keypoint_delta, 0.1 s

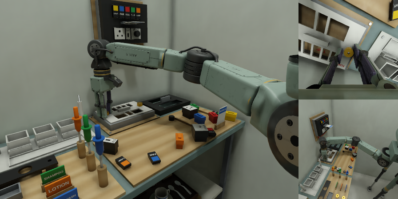R -181 284 686, 0 100 0, -47 0 -88, 32. Base. Camera 343, 0 32 95, 100 1 0

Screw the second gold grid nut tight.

R500499500494500488506500512
